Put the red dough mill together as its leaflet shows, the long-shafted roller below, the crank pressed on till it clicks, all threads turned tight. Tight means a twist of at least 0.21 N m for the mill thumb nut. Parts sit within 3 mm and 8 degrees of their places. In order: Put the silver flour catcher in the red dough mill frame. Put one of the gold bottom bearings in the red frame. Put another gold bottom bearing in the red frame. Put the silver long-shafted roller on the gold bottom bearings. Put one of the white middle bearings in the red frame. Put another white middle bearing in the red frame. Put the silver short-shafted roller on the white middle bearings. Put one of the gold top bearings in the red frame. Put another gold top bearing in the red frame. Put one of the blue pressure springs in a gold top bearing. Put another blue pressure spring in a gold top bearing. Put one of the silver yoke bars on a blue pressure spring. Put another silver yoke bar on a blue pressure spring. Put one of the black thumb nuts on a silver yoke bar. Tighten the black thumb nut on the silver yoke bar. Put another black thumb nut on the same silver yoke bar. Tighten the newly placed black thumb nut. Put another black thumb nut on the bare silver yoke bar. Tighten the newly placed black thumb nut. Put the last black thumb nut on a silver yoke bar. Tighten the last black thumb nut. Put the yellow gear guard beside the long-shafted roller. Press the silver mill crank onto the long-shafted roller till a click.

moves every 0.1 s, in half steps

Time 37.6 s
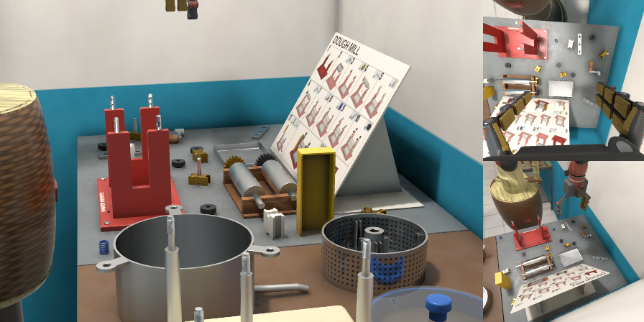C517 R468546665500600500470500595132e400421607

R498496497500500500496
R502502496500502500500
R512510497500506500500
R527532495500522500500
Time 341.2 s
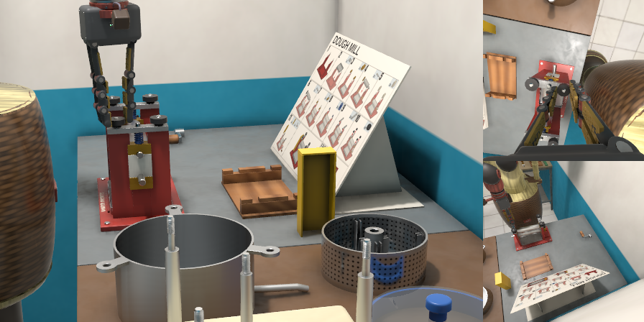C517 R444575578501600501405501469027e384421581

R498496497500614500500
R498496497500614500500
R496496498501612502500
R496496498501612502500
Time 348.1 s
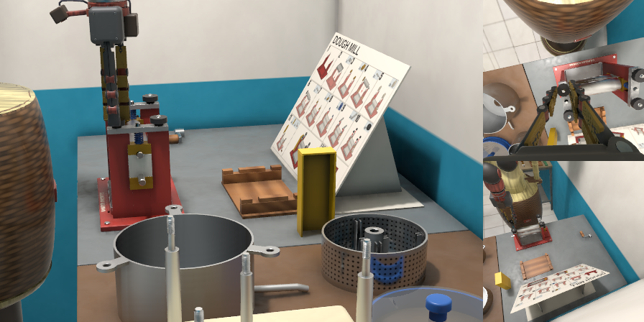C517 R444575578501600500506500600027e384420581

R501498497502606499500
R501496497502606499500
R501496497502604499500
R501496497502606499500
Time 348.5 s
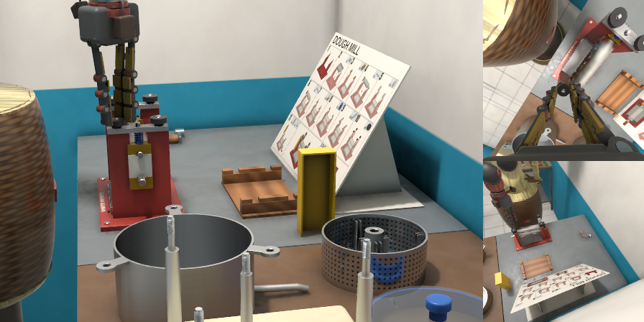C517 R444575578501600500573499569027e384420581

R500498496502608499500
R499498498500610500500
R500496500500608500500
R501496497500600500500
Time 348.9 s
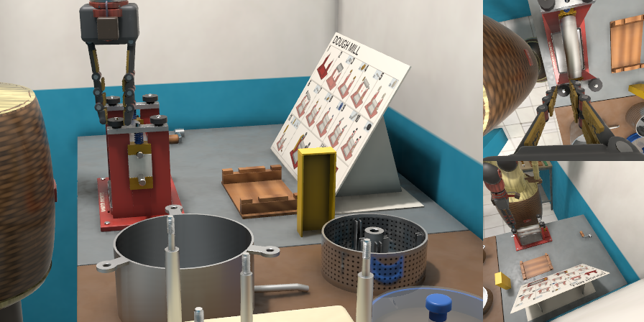C517 R444575578501600500600499498027e385420581

R500498496502564499500
hold
R498498497499508498500
hold
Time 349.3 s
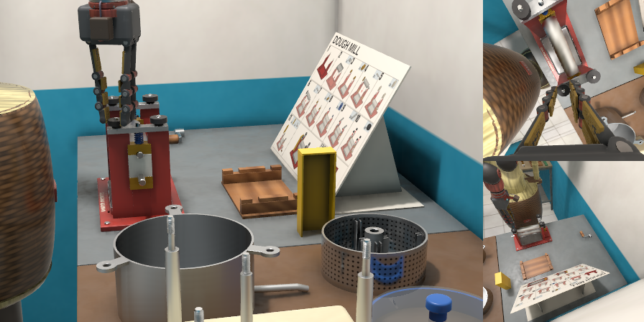C517 R444575578501600500598499479028e384420581

hold
R499498498500546500500
R499498498500592500500
R501498497502612499500
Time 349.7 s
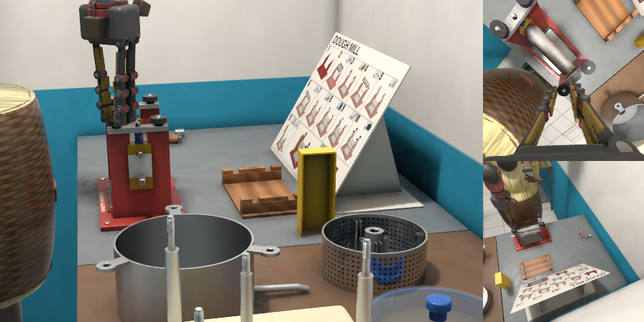C517 R444575578501600500580499440028e384420581

R500498496502606499500
R497498495500568500500
R495498496500528500500
hold
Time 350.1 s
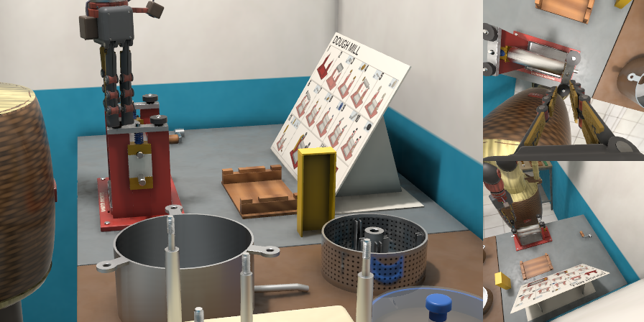C517 R444575578501600500550500413027e384420581

hold
R501498497498538501500
R501498497500572500500
R501498497500556500500
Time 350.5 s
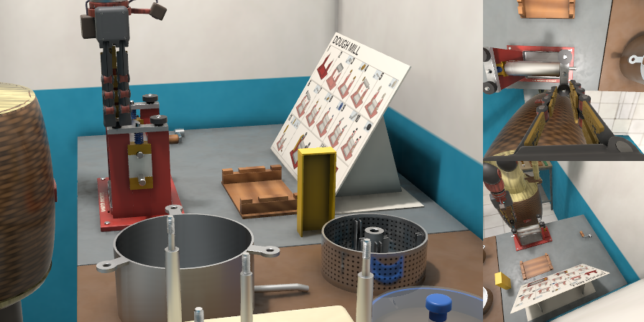C517 R444575578501600500521500402028e385420581

R498498497500522500500
R498498497500506500500
hold
R498496497500502500513
hold
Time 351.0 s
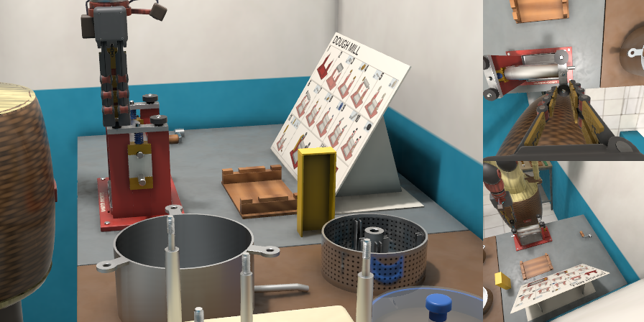C517 R444575578501600500517500402027e384420581

hold
hold
hold
hold
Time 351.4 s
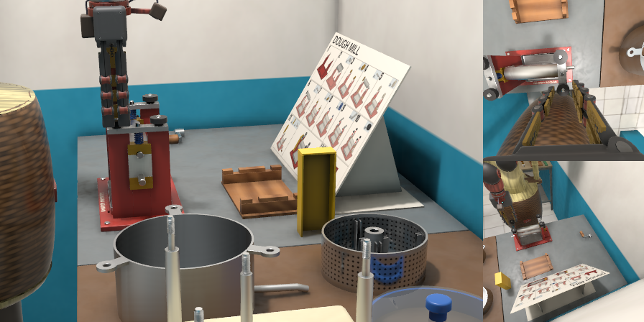C517 R444575577501600500517500401040e384420581

hold
hold
R503484498500498500500
R514470496500492500538
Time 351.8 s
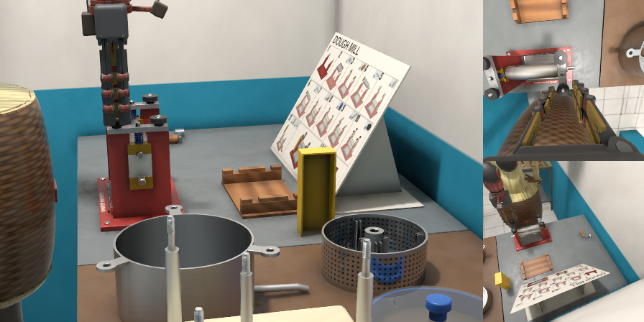C517 R445573577501600500518500402040e384420581

R544462492499478503500
R573462489499464505500
R595472488498450508500
R603484485498442508500
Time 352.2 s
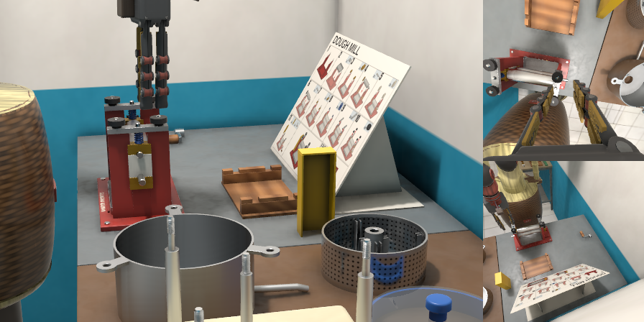C517 R461567575496600498546500411048e392420580

R604494483495434508500
R602496484494430506500
R600500485491426505500
R600504485490426503500
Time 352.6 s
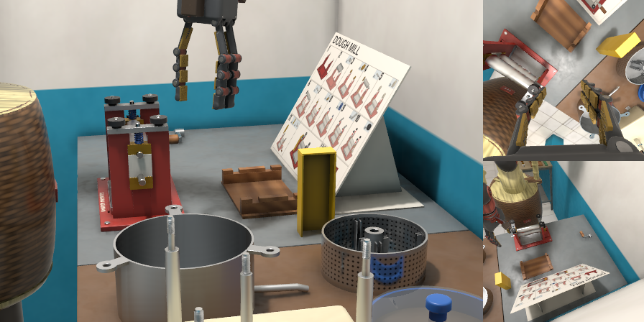C517 R484567572493599490585501447078e411425580

R603508485490428503500
R603510485491430501500
R603514485493434500500
R603514485492440498500
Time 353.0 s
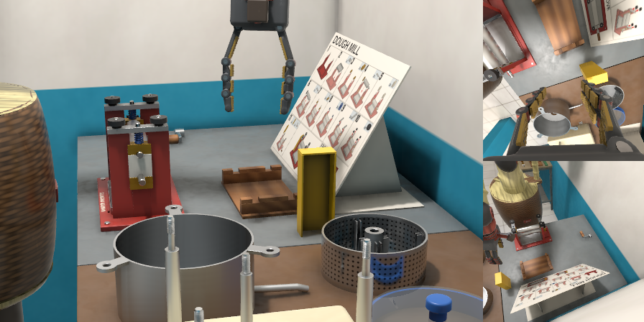C517 R507570568497598482600502494078e427433581

R600520485492452498500
R595524488493464497500
R578528491498480497500
R556528492500494496500
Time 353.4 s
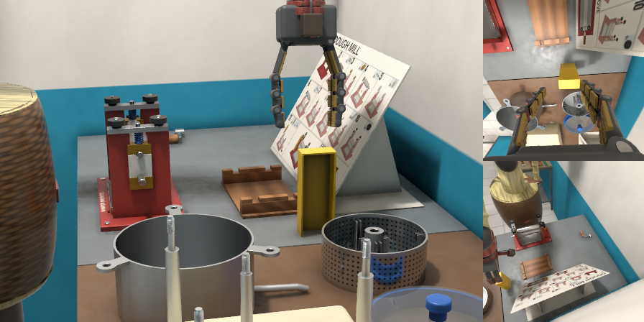C517 R526576566502598479599502516078e441442581

R527526495
R506520499
R497508502
Re504518502
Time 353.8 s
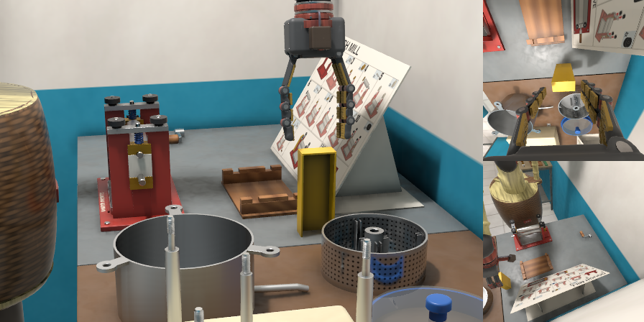C517 R528580565503598479599501516078e445446581

hold
hold
R499510503499500498500
R499522503498498497500
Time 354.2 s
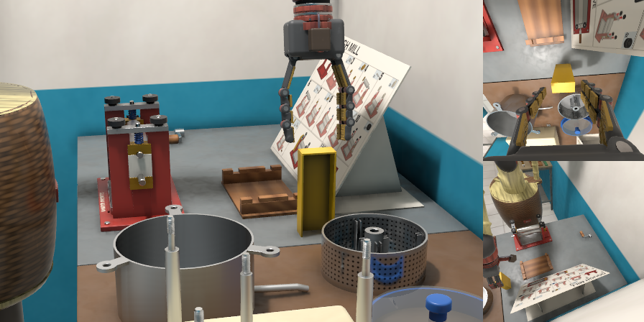C517 R528582565504598478599500516078e445447581

R498534504
R498534501
R497530499
R497518499
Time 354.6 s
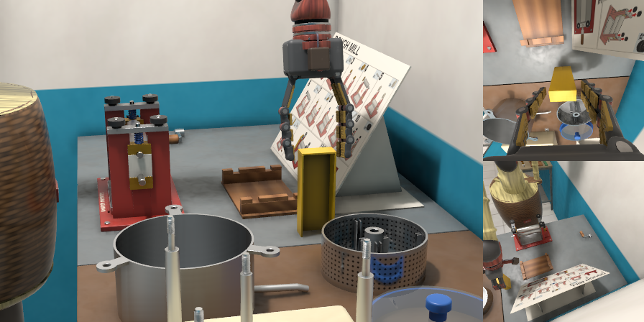C517 R529589566504597478599500517078e447450581

R497506499
hold
hold
R497496502500500500470
hold
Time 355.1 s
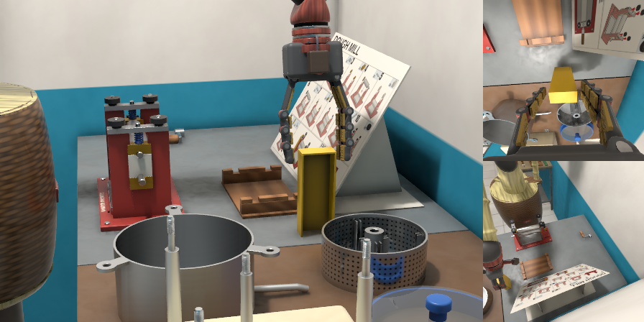C517 R528590566504597478599499517078e448451581

R498498501
hold
hold
hold
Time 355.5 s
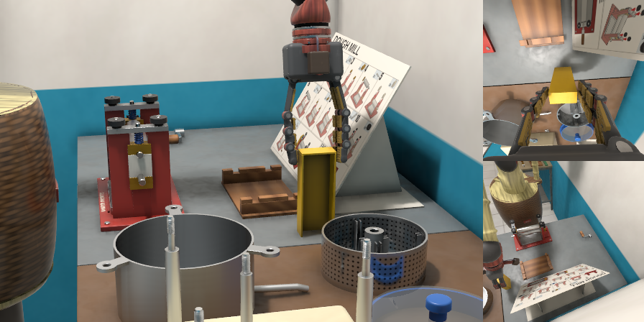C517 R529590566504597478599499517062e448451581

hold
hold
hold
hold
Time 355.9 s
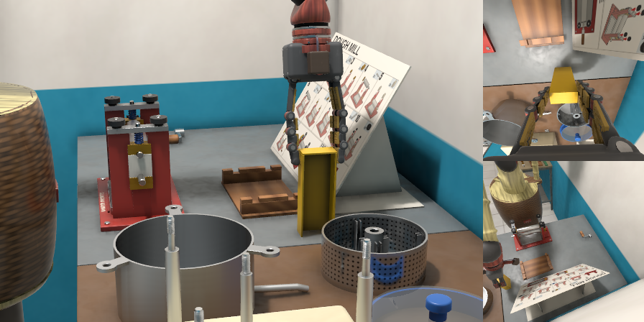C517 R528590566504597478599499517057e448451581

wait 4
R497494502
hold
hold
R498496501
hold
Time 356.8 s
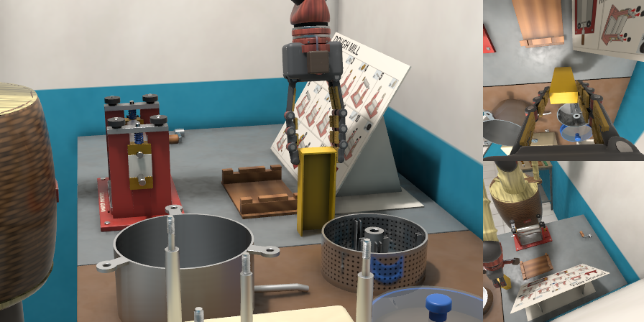C517 R528590566504597478599499517057e448451581

R498492501
R497478502
R492462507
R477446528499500498500
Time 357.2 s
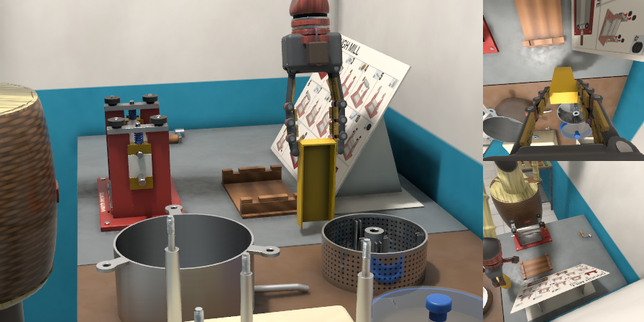C517 R528585567505597478599499517057e446449582

R456438552497500499500
R443438569497500499500
R437446577497500499500
R436456580497500499500
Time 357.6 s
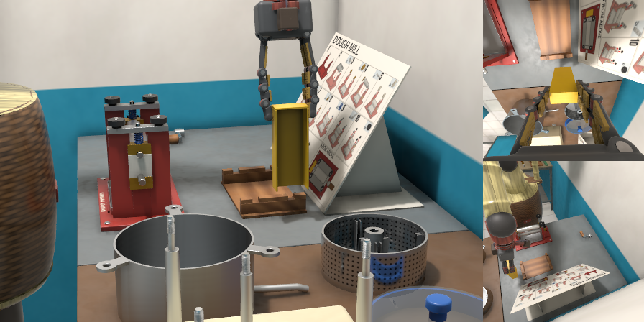C517 R516573582507597475598498517057e434439588

R434462581495498499500
R431464580
R431466580497500499500
R431466580496500498500
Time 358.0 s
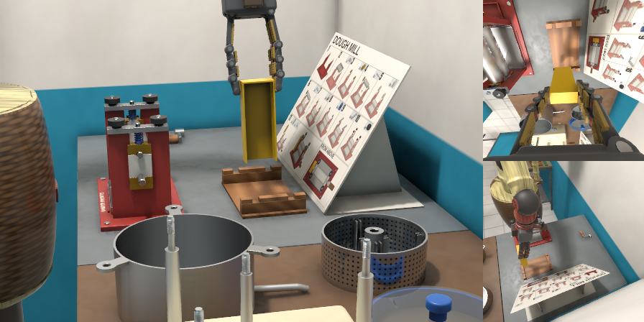C517 R502566599509596472598496518057e421432595

R429470580495500499500
R430472581496500498500
R429474580496500498500
R429474580496498498500
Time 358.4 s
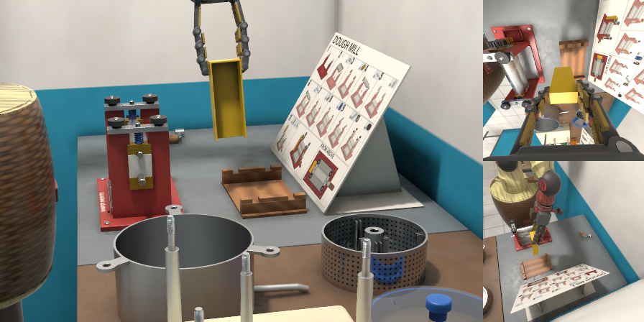C517 R487561617512594468598494519057e410428601

R428476578495498499500
R428478578
R428480578497500499500
R426482579496500498500
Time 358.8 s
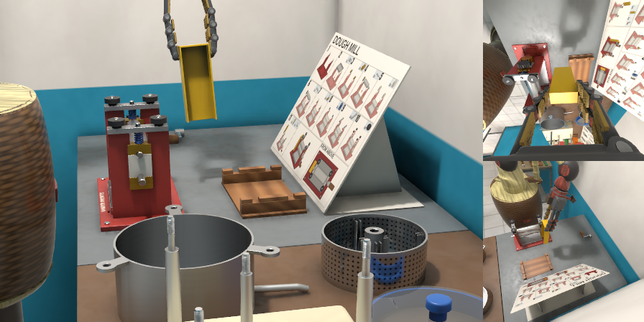C517 R472557634514593465598493520057e401426606

R423484578496500498500
R422488577496500498500
R421492575497500499500
R419498571496498500500
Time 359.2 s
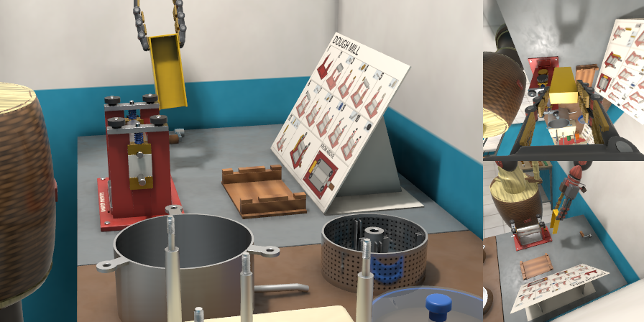C517 R456555651516591462597491521057e395426612

R416504566497500499500
R413522554497500499500
R414540532
R438560490500500500500
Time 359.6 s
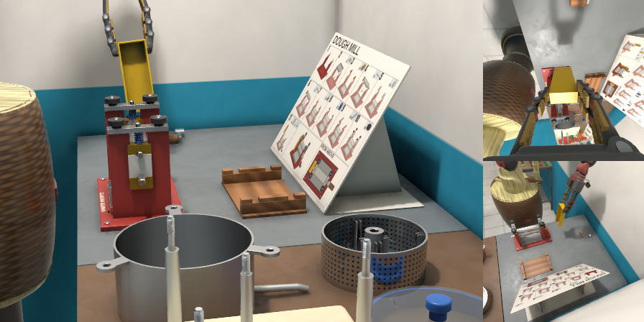C517 R438561661518590460597490522057e390428619

R467572452
R493574425
R508568419
R511556428
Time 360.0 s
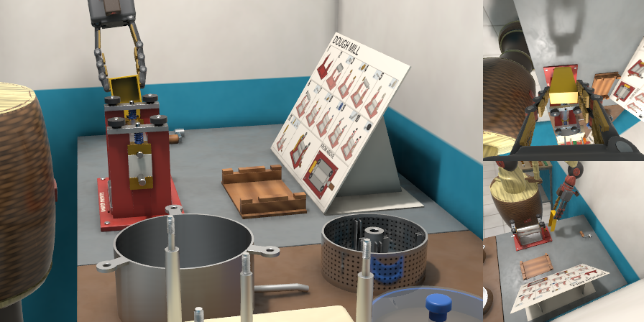C517 R437577646517590461597491521057e392431619

R509542441
R504528460
R502516476
R500504488
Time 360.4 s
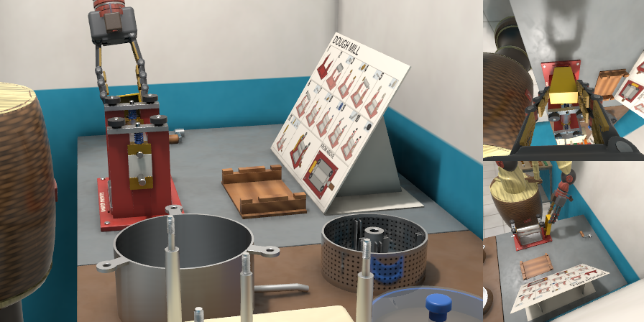C517 R439584639517590461597491521057e395433619

R499498494
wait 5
R500498496
R501498495
hold
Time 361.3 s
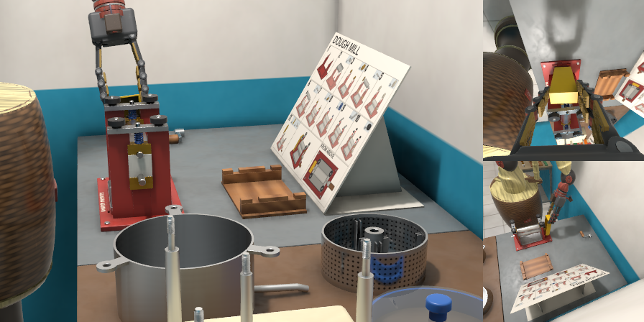C517 R439584639517590460597491521057e395433619

hold
hold
R499500494
R498504489
R498508492
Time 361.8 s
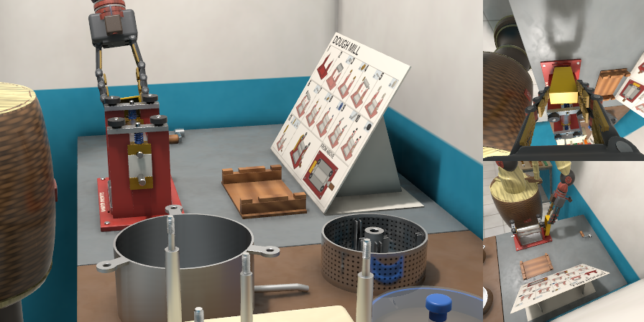C517 R439585638517590460597491521057e396434619

R498508497
R497506499
R496502500
R490498503
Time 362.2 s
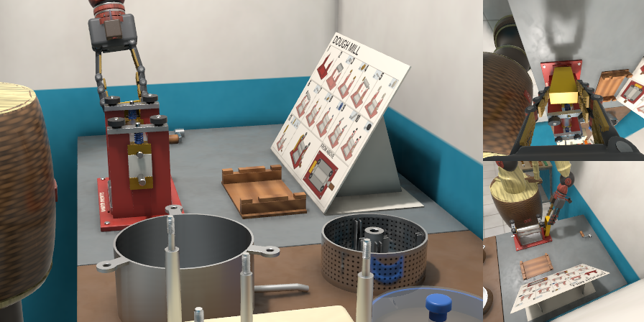C517 R439587638517590460597491521057e396435620

R488498507498500501500
R495498508499500505500
R505500509500502512500
R512502500505504516500
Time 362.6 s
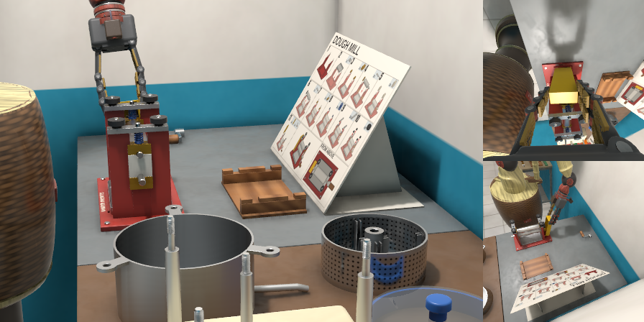C517 R438587640515590459598494521057e397436622

R515502486511504514500
R514500473520502509500
R511496463525500506500
R508496463521500504500
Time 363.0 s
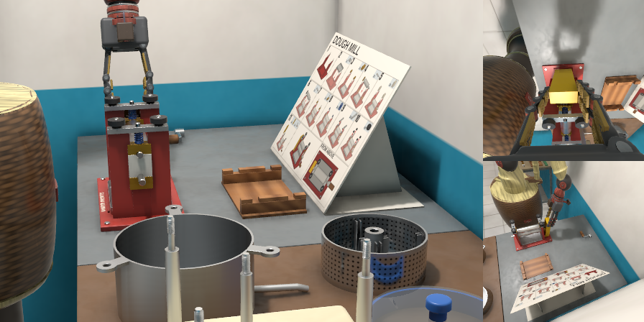C517 R442588636507595471598499520057e400433615

R505498469515500502500
R504498484505500501500
hold
hold
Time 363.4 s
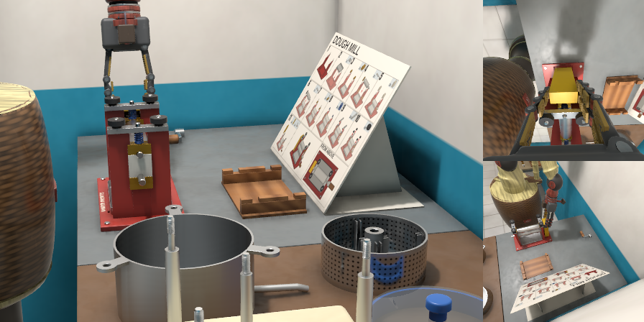C517 R442588632505597478598500520057e400431610

hold
R499498494502500499515
hold
R498498497
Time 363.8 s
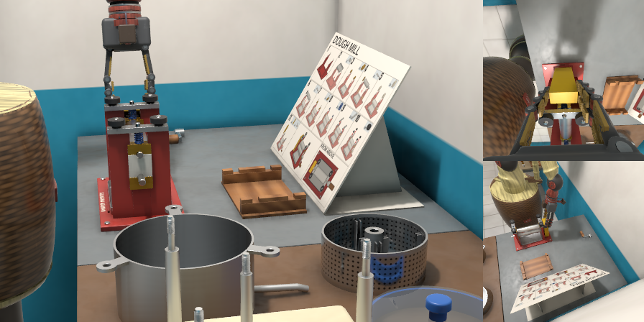C517 R443588631505598478598500520057e400431609

hold
hold
R499498498499500498500
hold
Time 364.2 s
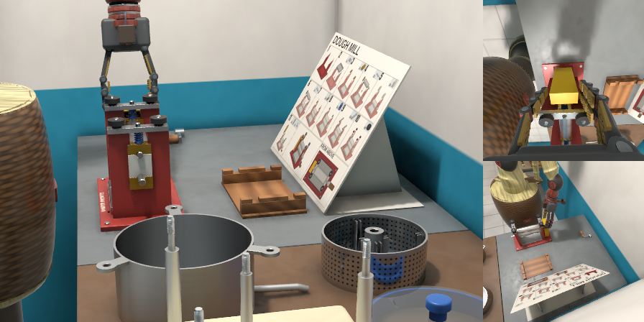C517 R442588632505597478598499520073e400431610

hold
hold
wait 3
R498482501
R497462507
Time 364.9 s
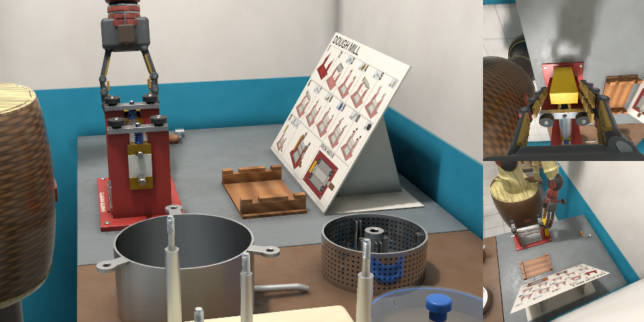C517 R442587632505597478598499520072e399431609

R496438516
R498428532501494502466
R504458561504476502500
R513502588507456503500
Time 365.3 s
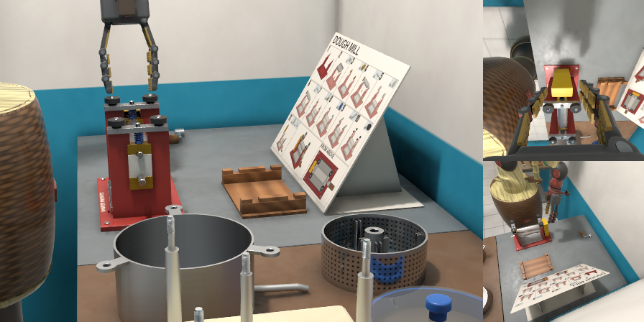C517 R442575639507598479596499527072e393426606

R518532601508438505500
R518538601510426506500
R514540594511420507500
R513538588512418509500
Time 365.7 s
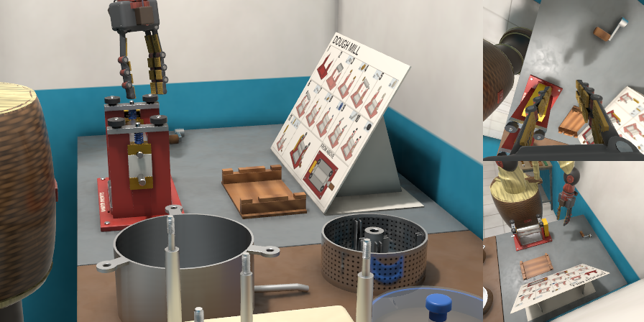C517 R446583661511599489571501571052e399432618

R513542588511416510500
R515544589507416512500
R516550590505418513500
R516552590504424511500
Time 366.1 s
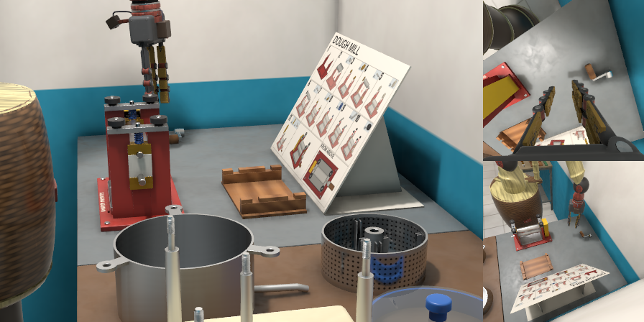C517 R450593680505600498518501598038e408440631

R512554586503434510500
R511554582502448508500
R509554567503470505500
R508550544503488501500
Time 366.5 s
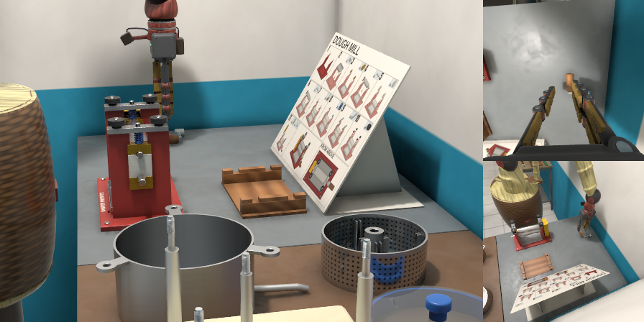C517 R453605698500600499480501598038e415453645

R503538521
R499524505
R499512498
hold
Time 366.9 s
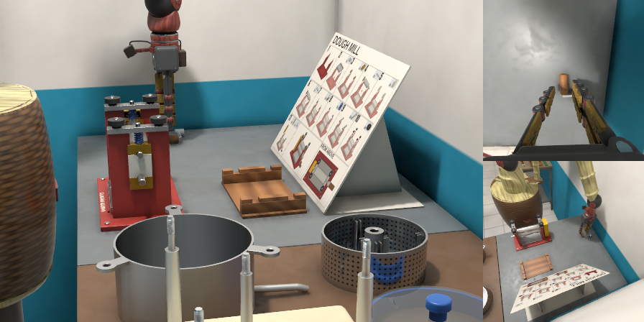C517 R453611701500600500479500598038e417458649

hold
hold
R499508498
R498520497
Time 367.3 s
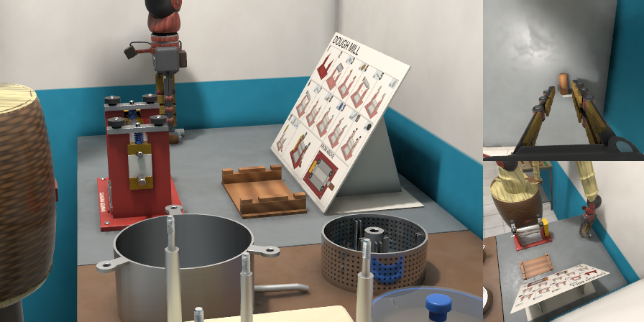C517 R454612701500600500479500598038e417459649

R498530497502502499500
R499532498
R499526498
R499514498
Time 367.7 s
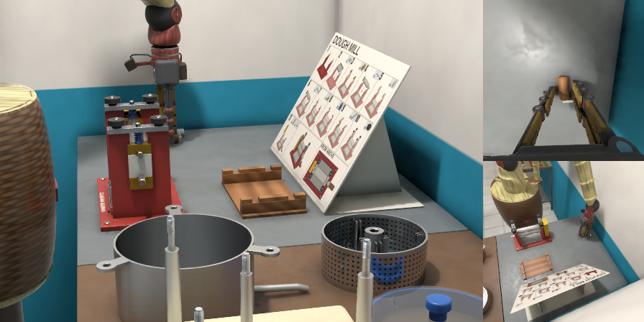C517 R454619701500600501480499598038e419463651

R498504497
hold
R499496498
R499496498500500500473
hold
